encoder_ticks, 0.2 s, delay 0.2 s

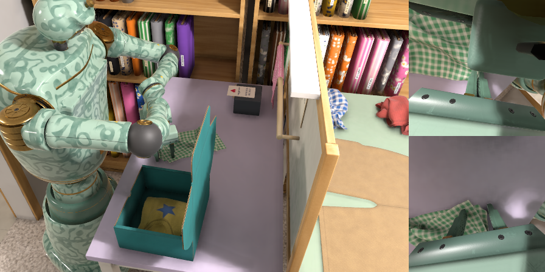R joints 102 2 -114 107 -123 79 150, 368 37 14, 5 2 -100, -90 -42 -5, 47. L joints 66 41 -82 138 95 -117 64, 324 127 22, 6 -5 -100, -93 -38 -3, 4. Torso joints 251. Base. Camera 663 -865 944, -12 74 -66, 99 16 0
3208,2073,749,3269,652,2947,3757,47,2796,2519,1110,3619,3134,716,2772,4,251,0,0,2048

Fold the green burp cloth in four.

3206,2071,750,3257,656,2945,3746,34,2796,2519,1111,3619,3134,717,2772,1,251,0,0,2048
